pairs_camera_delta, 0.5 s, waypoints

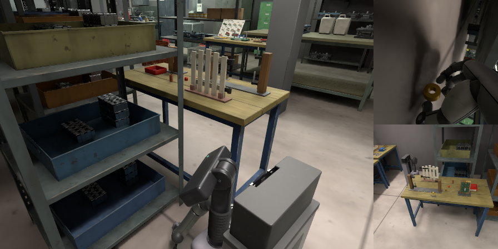R -32 671 1452, 52 41 75, -68 -34 65, 23, tips 14 15 90, 14 64 92, 6 37 63, -9 34 55. Base. Camera 1273, 1 -89 -46

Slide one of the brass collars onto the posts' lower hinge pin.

position x=+0 y=+4 z=+2 rotation rx=+0.0 ry=-0.1 rz=+0.0 grip=-3 thumb thumb_x=+0 thumb_y=+4 thumb_z=+0 index index_x=+0 index_y=-4 index_z=+0 middle middle_x=+0 middle_y=+0 middle_z=-1 ring ring_x=+0 ring_y=+0 ring_z=+0 | base forward=+0 left=+0 turn_left=+0.0
